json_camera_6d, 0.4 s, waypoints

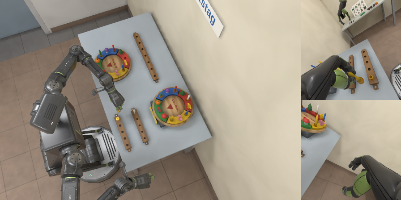R -36 456 1407, 4 34 94, 97 -23 4, 60, tips 15 9 125, 24 84 126, 6 84 125, -10 40 66, -21 39 60. L -220 48 1629, 3 45 89, -60 -71 38, 1, tips 15 -38 124, 25 -56 126, 6 -53 125, -10 -43 56, -22 -42 51. Base. Camera 1712, 1 -36 -93
{"right": {"position": [-0.036, 0.456, 1.407], "rotation": [-0.227, -0.911, 0.345, 0.973, -0.228, 0.040], "gripper": 0.060, "thumb": [0.015, 0.009, 0.125], "index": [0.024, 0.084, 0.126], "middle": [0.006, 0.084, 0.125], "ring": [-0.010, 0.040, 0.066], "little": [-0.021, 0.039, 0.060]}, "left": {"position": [-0.220, 0.048, 1.629], "rotation": [-0.803, 0.542, -0.249, -0.596, -0.709, 0.378], "gripper": 0.001, "thumb": [0.015, -0.038, 0.124], "index": [0.025, -0.056, 0.126], "middle": [0.006, -0.053, 0.125], "ring": [-0.010, -0.043, 0.056], "little": [-0.022, -0.042, 0.051]}, "base": [0.000, 0.000, 0.000]}

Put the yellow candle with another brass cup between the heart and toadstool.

{"right": {"position": [-0.036, 0.456, 1.407], "rotation": [-0.227, -0.910, 0.347, 0.973, -0.228, 0.040], "gripper": 0.060, "thumb": [0.015, 0.009, 0.125], "index": [0.024, 0.085, 0.126], "middle": [0.006, 0.085, 0.125], "ring": [-0.010, 0.040, 0.065], "little": [-0.021, 0.039, 0.060]}, "left": {"position": [-0.245, -0.096, 1.668], "rotation": [-0.897, 0.394, -0.199, -0.441, -0.798, 0.410], "gripper": 0.000, "thumb": [0.019, -0.051, 0.120], "index": [0.022, -0.045, 0.122], "middle": [0.006, -0.051, 0.124], "ring": [-0.011, -0.043, 0.056], "little": [-0.022, -0.042, 0.051]}, "base": [0.000, 0.000, 0.000]}
